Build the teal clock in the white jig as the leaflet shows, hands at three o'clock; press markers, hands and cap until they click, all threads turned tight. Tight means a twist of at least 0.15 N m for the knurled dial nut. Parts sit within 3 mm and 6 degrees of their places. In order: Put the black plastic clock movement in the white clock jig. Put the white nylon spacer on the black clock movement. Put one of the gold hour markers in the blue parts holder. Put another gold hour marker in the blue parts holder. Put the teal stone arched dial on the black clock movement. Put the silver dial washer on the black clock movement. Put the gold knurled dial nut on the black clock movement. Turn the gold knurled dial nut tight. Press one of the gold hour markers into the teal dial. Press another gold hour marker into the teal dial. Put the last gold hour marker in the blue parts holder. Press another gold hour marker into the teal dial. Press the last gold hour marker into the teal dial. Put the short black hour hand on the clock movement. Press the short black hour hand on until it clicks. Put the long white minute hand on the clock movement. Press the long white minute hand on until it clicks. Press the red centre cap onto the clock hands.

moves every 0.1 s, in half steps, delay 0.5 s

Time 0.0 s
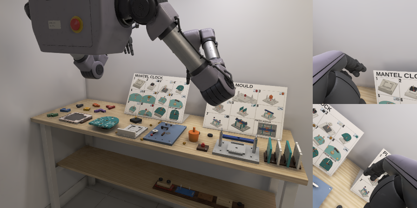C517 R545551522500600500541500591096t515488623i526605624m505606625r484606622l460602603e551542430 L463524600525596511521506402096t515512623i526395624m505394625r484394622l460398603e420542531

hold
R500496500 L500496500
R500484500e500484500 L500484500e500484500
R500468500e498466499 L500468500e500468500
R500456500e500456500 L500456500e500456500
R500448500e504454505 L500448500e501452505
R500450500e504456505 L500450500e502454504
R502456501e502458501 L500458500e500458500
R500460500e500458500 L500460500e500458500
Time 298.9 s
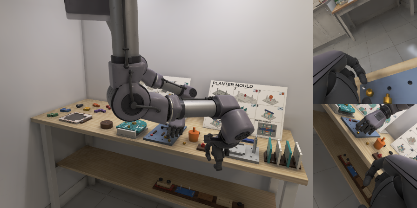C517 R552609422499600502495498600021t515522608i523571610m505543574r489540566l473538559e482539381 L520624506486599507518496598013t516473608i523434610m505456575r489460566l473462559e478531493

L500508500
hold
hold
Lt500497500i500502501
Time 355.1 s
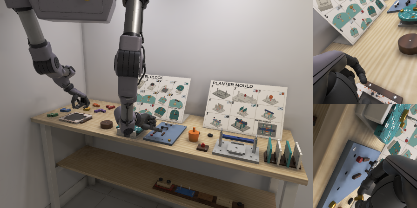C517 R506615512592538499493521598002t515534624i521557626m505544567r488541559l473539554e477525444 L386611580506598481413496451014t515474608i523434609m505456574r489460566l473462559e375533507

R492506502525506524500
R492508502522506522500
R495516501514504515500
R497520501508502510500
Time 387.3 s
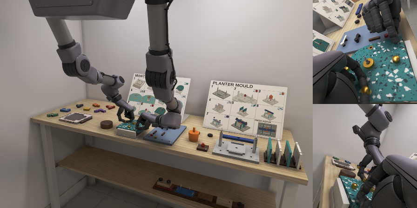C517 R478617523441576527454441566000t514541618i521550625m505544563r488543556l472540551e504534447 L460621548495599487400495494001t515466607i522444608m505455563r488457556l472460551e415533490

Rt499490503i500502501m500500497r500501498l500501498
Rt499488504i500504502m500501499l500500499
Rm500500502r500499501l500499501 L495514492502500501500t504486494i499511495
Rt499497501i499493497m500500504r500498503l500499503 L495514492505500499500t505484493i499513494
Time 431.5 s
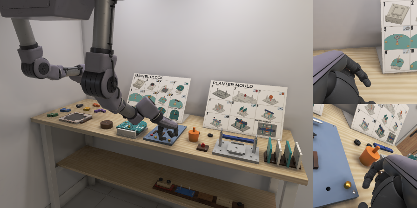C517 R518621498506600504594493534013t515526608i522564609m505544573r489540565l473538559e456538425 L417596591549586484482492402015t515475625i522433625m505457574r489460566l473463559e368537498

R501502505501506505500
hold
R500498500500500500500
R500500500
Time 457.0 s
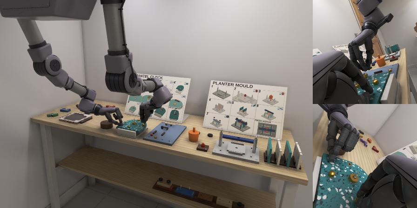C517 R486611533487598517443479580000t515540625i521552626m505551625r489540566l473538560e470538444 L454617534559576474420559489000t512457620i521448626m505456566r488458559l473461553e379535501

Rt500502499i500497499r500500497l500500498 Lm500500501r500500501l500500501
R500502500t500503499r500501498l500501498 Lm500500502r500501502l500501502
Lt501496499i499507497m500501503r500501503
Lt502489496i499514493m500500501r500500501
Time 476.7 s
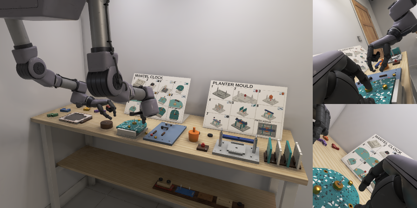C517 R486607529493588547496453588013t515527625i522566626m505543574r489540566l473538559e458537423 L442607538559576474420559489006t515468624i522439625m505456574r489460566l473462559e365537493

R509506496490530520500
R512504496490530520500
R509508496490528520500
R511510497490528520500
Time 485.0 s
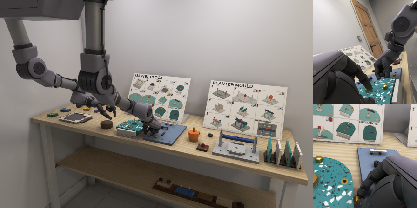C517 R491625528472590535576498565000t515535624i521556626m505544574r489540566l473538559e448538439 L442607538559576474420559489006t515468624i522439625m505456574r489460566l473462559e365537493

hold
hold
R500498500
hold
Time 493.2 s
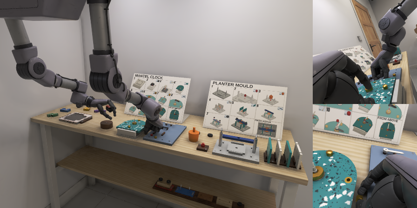C517 R491626530463590522559505581000t515535624i521557625m505544568r489541561l473539555e456538443 L442607538559576474420559489006t515468624i522439625m505456574r489460566l473462559e365537493

R503502511500498496500
R501502510
R502500513499498497500
R502500513
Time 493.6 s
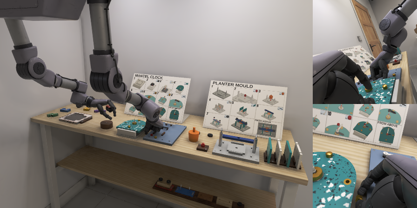C517 R492626532466591524558500582001t515535624i521557625m505544568r489541561l473539555e457538444 L442607538559576474420559489006t515468624i522439625m505456574r489460566l473462559e365537493

R502502513499500497500
R503502511498500496500
R502500513
R502500513499498497500
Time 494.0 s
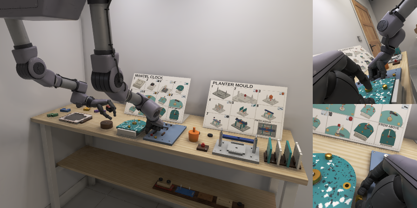C517 R492626534467591524556499583001t515534624i521557625m505544568r489541561l473539555e457538446 L442607538559576474420559489006t515468624i522439625m505456574r489460566l473462559e365537493

hold
hold
hold
hold
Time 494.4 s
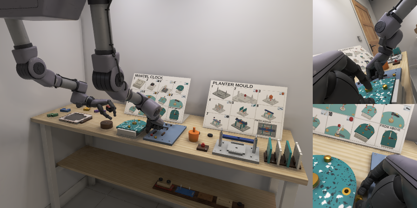C517 R493626536469592523556498583001t515534624i521557625m505544568r489541561l473539555e457538449 L442607538559576474420559489006t515468624i522439625m505456574r489460566l473462559e365537493

hold
R498502499
hold
hold
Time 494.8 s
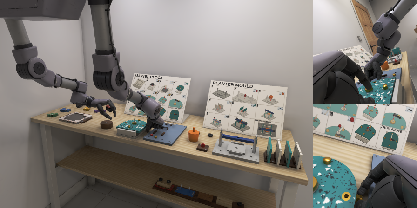C517 R493626538470593522555498583001t515535624i521557625m505544568r489541561l473539555e458538450 L442607538559576474420559489006t515468624i522439625m505456574r489460566l473462559e365537493

R502502508497500498500
R504500516496500495500
R505500522495500492500
R505500522495498492500
R505500522495496492500
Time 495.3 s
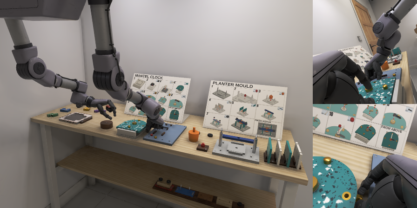C517 R493626538470593522555498583001t515535624i521557625m505544568r489541561l473539555e457538450 L442607538559576474420559489006t515468624i522439625m505456574r489460566l473462559e365537493

R505500522497494493500
R505500522498492492500
R504500521498490492500
R504500521498490492500
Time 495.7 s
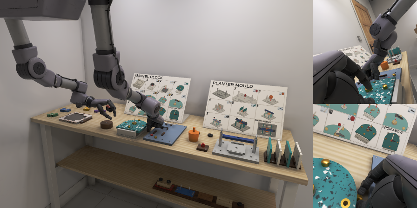C517 R494626541474595519555499584001t515534624i521557625m505544568r489541561l473539555e457537454 L442607538559576474420559489006t515468624i522439625m505456574r489460566l473462559e365537493

R505500519498488492500
R504502521498484492500
R504500521500480493500
R504500521500478493500
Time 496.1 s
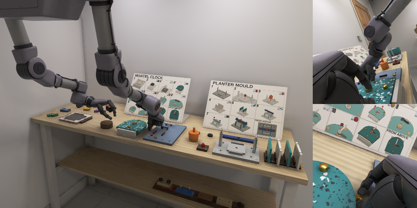C517 R495626546478596515550498587001t515534624i521557625m505544568r489541561l473539555e459536460 L442607538559576474420559489006t515468624i522439625m505456574r489460566l473462559e365537493

R504502521500478493500t499504499
R499502521501476491500
R497500521500474488500
R497500521500474488500
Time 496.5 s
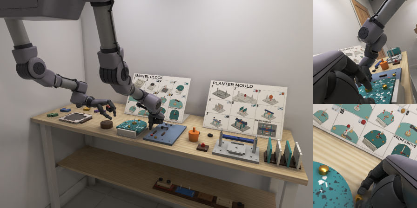C517 R496626550482598512539496592001t515534624i521557625m505544568r489541561l473539555e461535465 L442607538559576474420559489006t515468624i522439625m505456574r489460566l473462559e365537493

R497500521502476489500
R498500515502480492500t502504499
R497500512501484494500
R499500506499492497500
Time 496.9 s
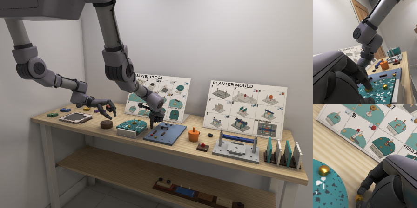C517 R497626554487599509522494597001t513534624i521557625m505544568r489541561l473539555e465532471 L442607538559576474420559489006t515468624i522439625m505456574r489460566l473462559e365537493

hold
hold
hold
R498502503502494497500
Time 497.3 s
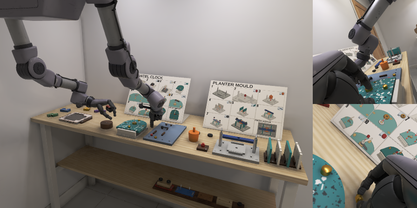C517 R497626557493599508506492600001t513534624i521557625m505544568r489541561l473539555e467530475 L442607538559576474420559489006t515468624i522439625m505456574r489460566l473462559e365537493

R497502505504490493500
R496500507504484489500
R493502508505480487500
R492500509507476485500
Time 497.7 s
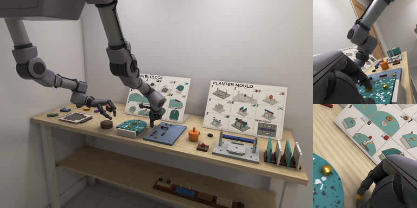C517 R497626558493599508505492600001t514534624i521557625m505544568r489541561l473539555e468529476 L442607538559576474420559489006t515468624i522439625m505456574r489460566l473462559e365537493

R494500510508474484500
R491502511510472483500
R492500509509472485500t503504499
R494500506508472486500
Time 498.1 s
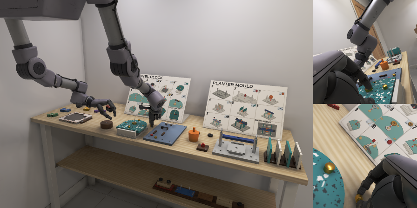C517 R496626559499599511493489599001t514534624i521557625m505544568r489541561l473539555e468529477 L442607538559576474420559489006t515468624i522439625m505456574r489460566l473462559e365537493

R494502506510472487500
R494502506509474489500
R492500505508476491500
R492500505507482492500
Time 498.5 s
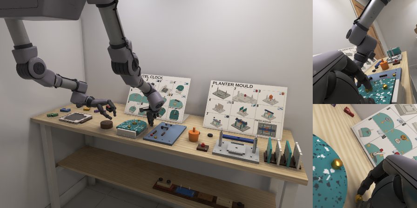C517 R495626562510598519469485594001t514534624i521557625m505544568r489541561l473539555e469528478 L442607538559576474420559489006t515468624i522439625m505456574r489460566l473462559e365537493

R496502502505488496500
hold
R498500499500498500500
hold
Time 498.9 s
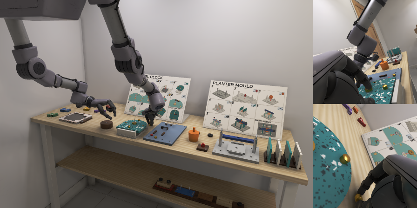C517 R494626563514596526453483586002t515534624i521557625m505544568r489541561l473539555e473526481 L442607538559576474420559489006t515468624i522439625m505456574r489460566l473462559e365537493

hold
Rt500503499i500498499
Rt500501500i500499500
Rt500499500i500501500
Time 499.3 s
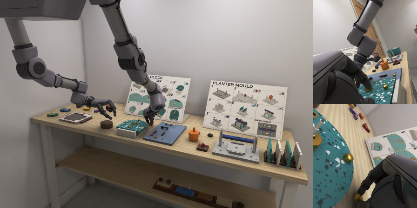C517 R494626564514595529448482583002t515534624i521557625m505544568r489541561l473539555e474524483 L442607538559576474420559489006t515468624i522439625m505456574r489460566l473462559e365537493

hold
Rt501499500i500501500
Rt501499500i500501500
Rt500496500i500503500
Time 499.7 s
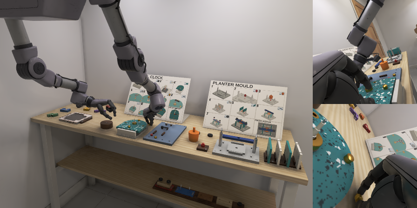C517 R494626564514595529447482583002t514534624i521558625m505544568r489541561l473539555e474524483 L442607538559576474420559489006t515468624i522439625m505456574r489460566l473462559e365537493

Rt501492500i501508500m500500502r500500502l500500501
Rt501491500m500500504r500499503l500499503
Rt501491501m500500505r500499504l500499504
R500500500t500492501
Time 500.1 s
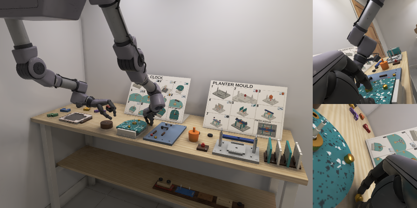C517 R493626563514595529448482583004t515532624i521559625m505544568r489541561l473539555e474524483 L442607538559576474420559489006t515468624i522439625m505456574r489460566l473462559e365537493

R500492500m500500502r500500502
R499482497m500500501l500500501
R499476497t500501500r500500501
R500476500t500505500
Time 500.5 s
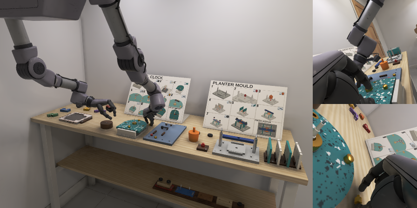C517 R493625564514595529448482583013t515527623i522566625m505543572r489540564l473538557e474524483 L442606538559576474420559489006t515468624i522439625m505456574r489460566l473462559e365537493

R502484501
hold
hold
Rt500501500
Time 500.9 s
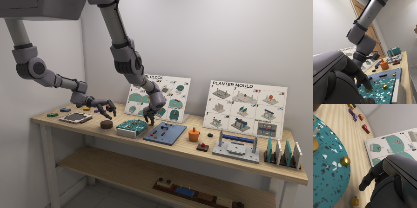C517 R493622563514595529448482583019t515522624i522567625m505543574r489540566l473538559e471528477 L442607538559576474420559489006t515468624i522439625m505456574r489460566l473462559e365537493

hold
hold
R500490500
R500480500
R497476501
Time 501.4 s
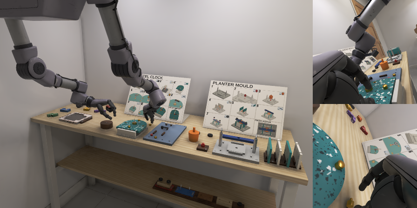C517 R494620563514595529448482583014t515526624i522567625m505543574r489540566l473538559e469530475 L442607538559576474420559489006t515468624i522439625m505456574r489460566l473462559e365537493

R498480499
R502486501
hold
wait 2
B500500501
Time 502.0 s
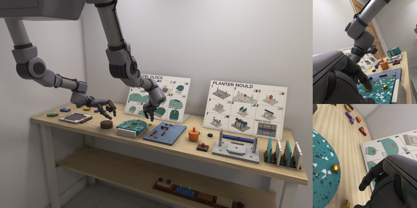C517 R493616564514595529448482583014t515526624i522567625m505543574r489540566l473538559e467532471 L442607538559576474420559489006t515468624i522439625m505456574r489460566l473462559e365537493

B504499510
B511499527
B518498544
B523498557
B524498561
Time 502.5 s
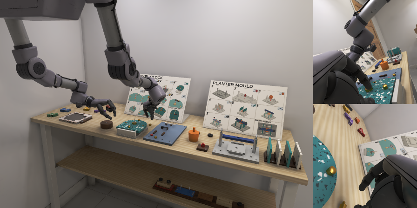C517 R493615564514595529448482583014t515526624i522567625m505543574r489540566l473538559e467532471 L442607538559576474420559489006t515468624i522439625m505456574r489460566l473462559e365537493

B522499558
B518499547
B512499531
B505499512
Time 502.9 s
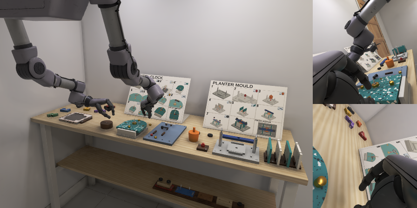C517 R485615577511595530440482578014t515526624i522567625m505543574r489540566l473538559e468532485 L437607547562576480421559481006t515468624i522439625m505456574r489460566l473462559e364537495

hold
hold
hold
hold
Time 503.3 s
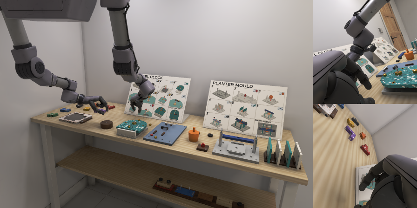C517 R469615597506595532428482567014t515526624i522567625m505543574r489540566l473538559e466532502 L425606560564576490425559469006t515468624i522439625m505456574r489460566l473462559e362537497

R503500495500506504500
R507500488499512506500i500499500
R513500482498520511500
R514498480499526513500
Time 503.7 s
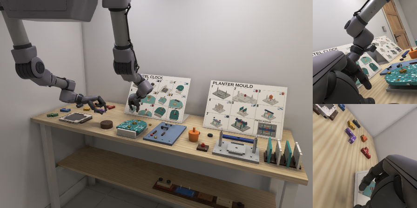C517 R468615598506595532428482567014t515526624i522567625m505543574r489540566l473538559e466532502 L425607560564576490426559468006t515468624i522439625m505456574r489460566l473462559e362537497

R518500478498530515500
R517500475497530517500
R518500474497530517500
R519500472497532517500
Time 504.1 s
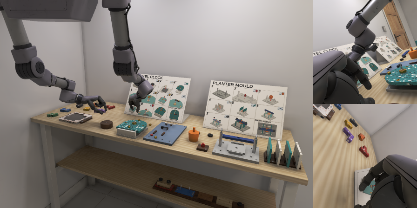C517 R469615596504595530435480573014t515526624i522566625m505543574r489540566l473538559e466533498 L425607560564576490426559468006t515468624i522439625m505456574r489460566l473462559e362537497

R518500474497532517500
R520500475497532517500
R520500475497532517500
R519500472499532518500
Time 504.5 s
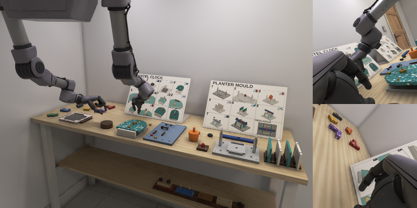C517 R473615590499596528455475586014t515526624i522566625m505543574r489540566l473538559e466536489 L425606560564576490426559468006t515468624i522439625m505456574r489460566l473462559e362537497

R519500472499532518500
R518500474498532515500
R517500475498530515500
R517500475497530517500
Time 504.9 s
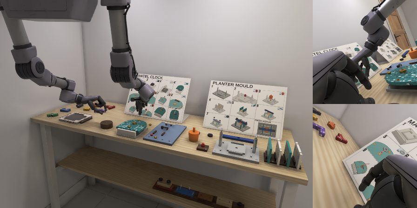C517 R477615585493596526481473594014t515526624i522566625m505543574r489540566l473538559e466537481 L425607560564576490426559468006t515468624i522439625m505456574r489460566l473462559e362537497

R521500473497532517500
R519500472497532517500
R516500473497532517500
R518502474497532517500
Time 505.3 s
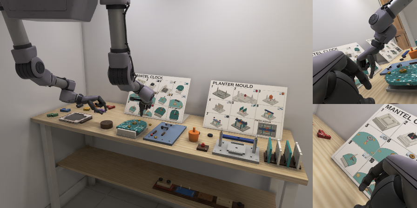C517 R481615579487595527507473596014t515526624i522566625m505543574r489540566l473538559e464538474 L425607560564576490426559468006t515468624i522439625m505456574r489460566l473462559e362537497

R518502474497532517500
R519502472497532517500
R518500474497532517500
R519500472497532517500
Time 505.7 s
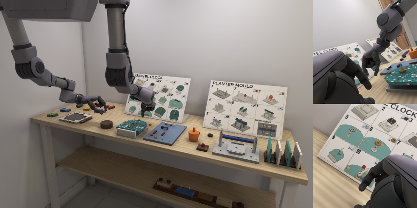C517 R485615573481594529532478592014t515526624i522566625m505543574r489540566l473538559e463539468 L425607560564576490426559468006t515468624i522439625m505456574r489460566l473462559e362537497

R519500472497532517500
R519500472497532517500
R518502474497534517500
R518506474497532517500
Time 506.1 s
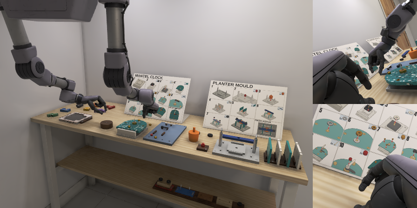C517 R489615567476592531555486582014t515526624i522566625m505543574r489540566l473538559e462538464 L425607560564576490426559468006t515468624i522439625m505456574r489460566l473462559e362537497

R517514475497530517500
R516520477499526513500
R513520482498522511500
R508516486499516509500
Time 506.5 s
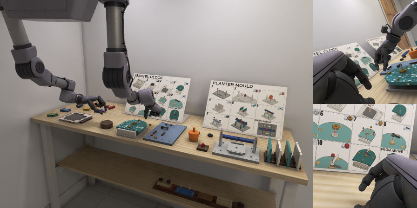C517 R493615561472589535574496567014t515526624i522566625m505543574r489540566l473538559e463538459 L425607560564576490426559468006t515468624i522439625m505456574r489460566l473462559e362537497

R503508495500508504500
hold
R500500500
hold
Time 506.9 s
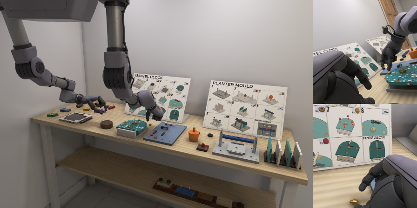C517 R496618556470587539586506551014t515526624i522566625m505543574r489540566l473538559e464538457 L425607560564576490426559468006t515468624i522439625m505456574r489460566l473462559e362537497

hold
hold
R498508511
R496518519
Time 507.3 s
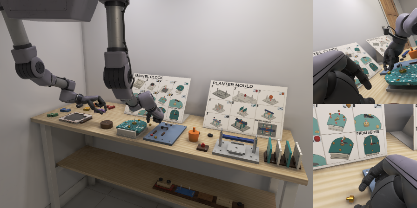C517 R496619556470586540587508548014t515526624i522566625m505543574r489540566l473538559e464538458 L425607560564576490426559468006t515468624i522439625m505456574r489460566l473462559e362537497

R496520523500498500500
R496522519
R498520515
R498516508
R501514503
R502512501
